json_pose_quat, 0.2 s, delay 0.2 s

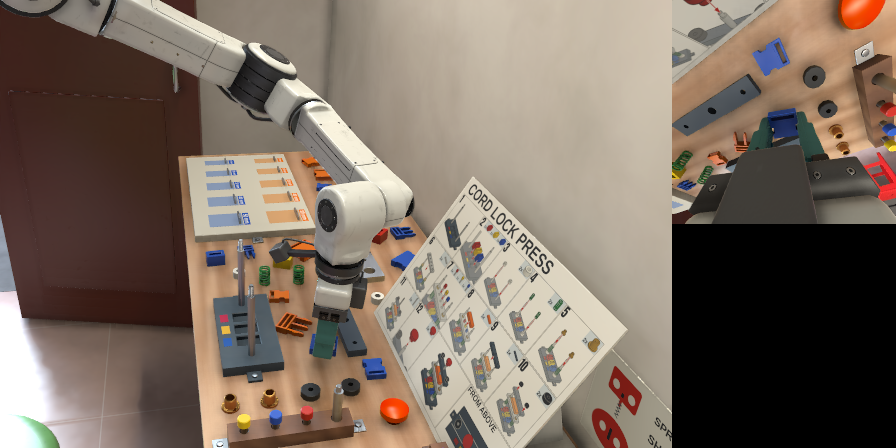R 711 -268 51, -9 3 -100, -34 -94 0, 37. Base. Camera 492 -1038 681, 25 85 -47, 97 -25 6
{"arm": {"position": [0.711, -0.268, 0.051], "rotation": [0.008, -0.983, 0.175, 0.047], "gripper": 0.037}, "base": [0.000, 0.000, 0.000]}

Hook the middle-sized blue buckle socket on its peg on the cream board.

{"arm": {"position": [0.701, -0.189, 0.079], "rotation": [0.006, -0.987, 0.153, 0.050], "gripper": 0.032}}
